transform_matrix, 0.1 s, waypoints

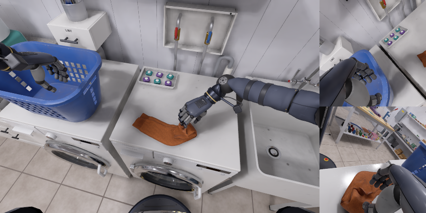R 466 -137 170, -8 16 -98, -43 89 18, 42, tips 15 18 124, 21 75 125, 4 76 125, -13 76 121, -27 78 109. L 479 330 407, 0 0 -100, -94 34 0, 32, tips 15 -23 124, 21 -70 125, 4 -70 125, -12 -71 122, -27 -73 109. Base. Head 0 54. Camera 123 -1 767, 59 0 -81, 0 -100 0
right matrix: -0.902 -0.426 -0.079 0.466 -0.433 0.887 0.163 -0.137 0.000 0.181 -0.983 0.170; gripper: 0.042; thumb: 0.015 0.018 0.124; index: 0.021 0.075 0.125; middle: 0.004 0.076 0.125; ring: -0.013 0.076 0.121; little: -0.027 0.078 0.109
left matrix: -0.336 -0.942 0.000 0.479 -0.942 0.336 -0.003 0.330 0.003 -0.001 -1.000 0.407; gripper: 0.032; thumb: 0.015 -0.023 0.124; index: 0.021 -0.070 0.125; middle: 0.004 -0.070 0.125; ring: -0.012 -0.071 0.122; little: -0.027 -0.073 0.109
base: 0.000 0.000 0.000
head: -0.001 0.941

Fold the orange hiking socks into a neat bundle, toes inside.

right matrix: -0.901 -0.425 -0.086 0.467 -0.434 0.882 0.184 -0.141 -0.002 0.203 -0.979 0.170; little: -0.027 0.077 0.109
left matrix: -0.336 -0.942 -0.001 0.480 -0.942 0.336 -0.003 0.331 0.003 0.000 -1.000 0.406
head: -0.013 0.934
